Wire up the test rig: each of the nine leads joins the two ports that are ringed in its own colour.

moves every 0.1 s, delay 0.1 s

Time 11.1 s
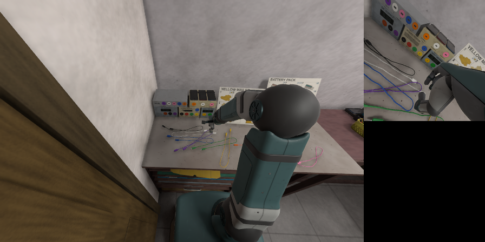C548 R546660377496599491509510599012t517528607i517567608m506543575e547541290

R443512523503507512500
R440513524503506512500
R438515524504505512500
R438517523504504512500
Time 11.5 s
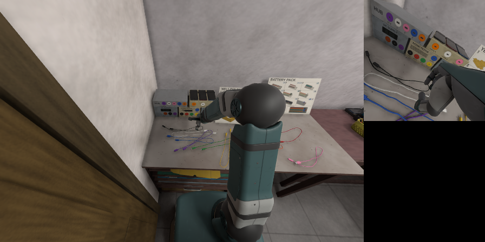C548 R523665386480598495516508598012t517528607i517567608m506543575e541546299

R439520522505504512500
R440524521506503512500
R440527520506503512500
R441528520506502513500
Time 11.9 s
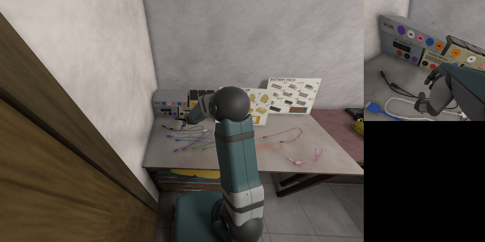C548 R502672394466594502520505598012t517528607i517567608m506543575e531554310

R444529519506502513500
R449528517506502512500
R461522513504502510500
R473514508503501507500
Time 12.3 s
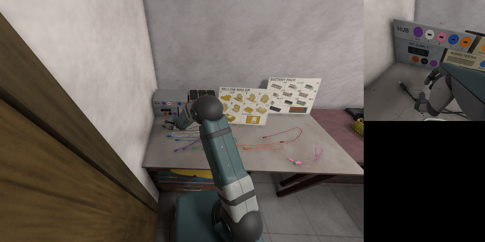C548 R477684403449586510522501598012t517528607i517567608m506543575e520568320

R487506504
hold
R500500500
hold
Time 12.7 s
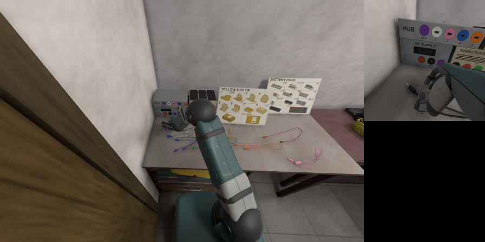C548 R472687405446583512523500597012t517528607i517567608m506543575e517573323

R500500500
hold
R501500501
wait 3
R495501501
R490502503500499501500
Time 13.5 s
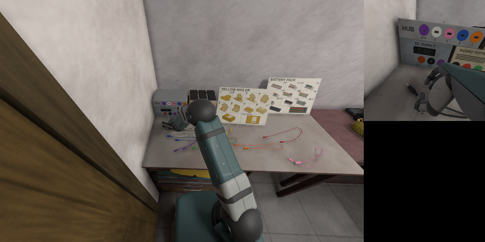C548 R472687405446583513523500597012t517528607i517567608m506543575e517573323

R484506504500498501500
R482510504500498500500
R486512503500498500500
R492512502
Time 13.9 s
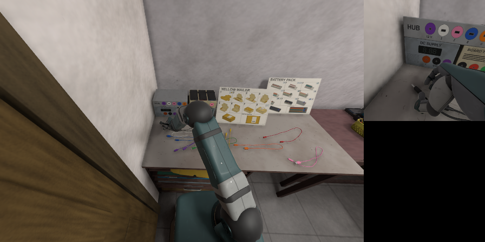C548 R466689406445583511521500598012t517528607i517567608m506543575e514577324

R497507501
hold
R500500500501500500500
hold
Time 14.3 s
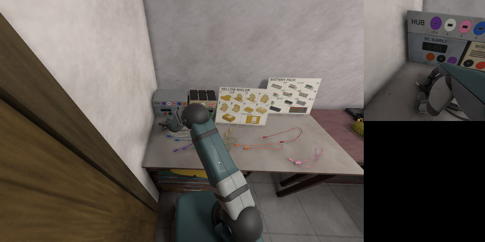C548 R464692407445583511520500598012t517528607i517567608m506543575e513580325

hold
Rt501505500i501495500
hold
Ri500495500
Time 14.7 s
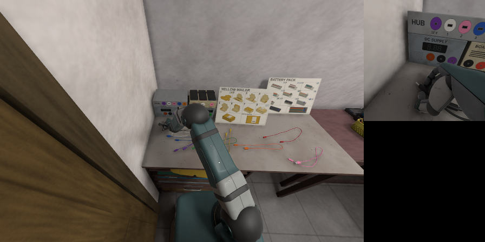C548 R464692407445583511520500598009t518530607i518565608m506543575e513580325

Rt500502500i500495500
Ri500495500
Rt500501500i501495500
Rt500502500i501495500
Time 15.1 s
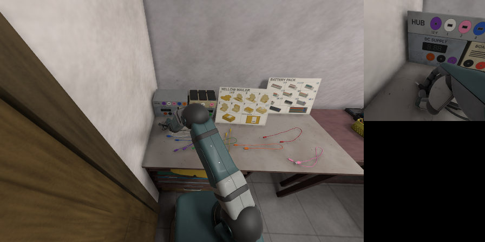C548 R464692407445583511520500598003t518533607i518559608m506543575e513580325

Rt500500499i500499499
R500501500t500502498i500498498m500500498
R500502500t501505497i501496497m500500497
R500502500i501495497m500500497
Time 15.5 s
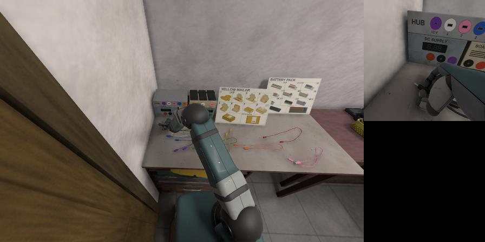C548 R464693407445583511520500598002t518533606i518557607m506543574e513580325

R500503500t501506498i501494498m500500497
Rm500500497
Ri501494498m500500497
Rm500500497
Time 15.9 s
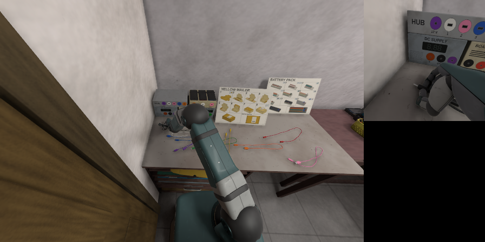C548 R464693407445583512520499598001t518534605i519556607m506544570e512581326

Rm500500497
hold
Rt500505498m500500497
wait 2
R500494500499501501500t501510495i502490494m500501499
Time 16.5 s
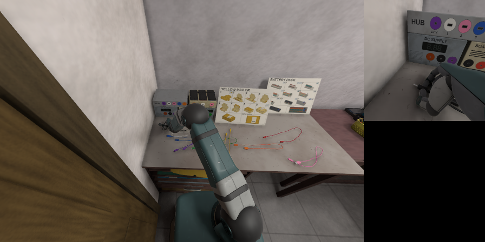C548 R464693407445583512520499598000t518534606i519556608m506544565e513581326

R501485501497503502500t502516491i503485490
R505477504493510508500t502517490i503484488m500501499
R509475506488518513500t502518490i502482488
R511479509484523517500m500500499
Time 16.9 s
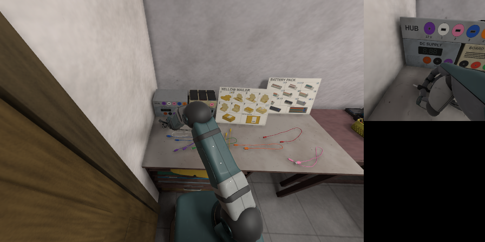C548 R465686408440579512529508595001t518535606i519556608m506545564e514577324

R511485510483525517500
R511489510483526517500t503519489
R511490511483527516500
R510489511483527516500
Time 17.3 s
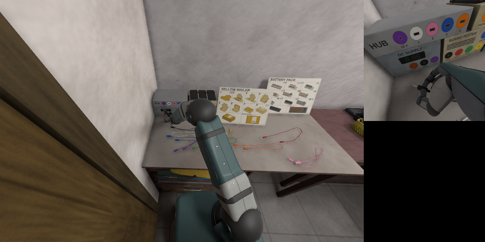C548 R468680411429568517551535578000t517535606i519556609m506545563e517573322

R509491509484528515500
R508495506485528515500
R506499503485529515500
R504505500486530515500
